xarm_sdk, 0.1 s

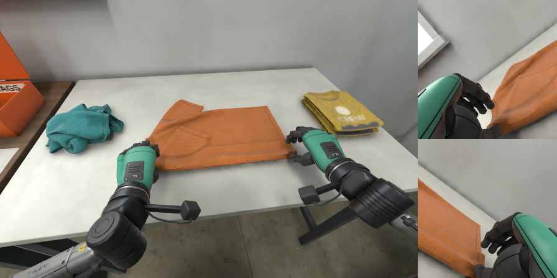R 468 -262 45, 58 5 -82, 81 5 58, 25, tips 15 27 124, 21 67 125, 4 67 125, -13 67 121, -27 69 110. L 442 109 43, 57 4 -82, -82 -6 -57, 25, tips 15 -27 124, 21 -67 125, 4 -67 125, -12 -67 122, -28 -70 109. Base. Head -4 36. Camera 175 -6 422, 67 -6 -74, -7 -100 1
right.set_servo_cartesian([467.6, -262.0, 45.4, 144.7, -0.7, 93.9])
right.set_gripper_position(224)
right.move_thumb(15.1, 26.6, 124.4)
right.move_index(20.7, 67.1, 125.0)
right.move_middle(3.8, 66.8, 125.1)
right.move_ring(-12.8, 67.2, 121.4)
right.move_little(-27.4, 69.3, 109.5)
left.set_servo_cartesian([442.0, 109.3, 43.3, -145.2, -0.4, -85.8])
left.set_gripper_position(224)
left.move_thumb(15.1, -26.7, 124.2)
left.move_index(21.2, -66.8, 125.4)
left.move_middle(4.3, -67.2, 125.1)
left.move_ring(-12.1, -67.4, 121.6)
left.move_little(-27.5, -69.6, 109.5)
base.move(0.0, 0.0, 0.0)
head.move(-3.9, 36.1)

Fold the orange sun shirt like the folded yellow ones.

right.set_servo_cartesian([466.3, -265.6, 60.1, 148.1, -0.7, 93.8])
right.set_gripper_position(222)
right.move_thumb(15.3, 26.0, 124.5)
right.move_index(20.7, 66.9, 125.0)
right.move_middle(3.8, 67.4, 125.3)
right.move_little(-27.3, 69.3, 109.5)
left.set_servo_cartesian([440.4, 110.4, 46.7, -145.7, -0.3, -85.8])
left.set_gripper_position(222)
left.move_thumb(15.0, -26.9, 124.2)
left.move_index(21.3, -66.8, 125.5)
left.move_middle(4.3, -67.1, 125.0)
left.move_ring(-12.1, -66.8, 121.5)
left.move_little(-27.4, -69.6, 109.5)
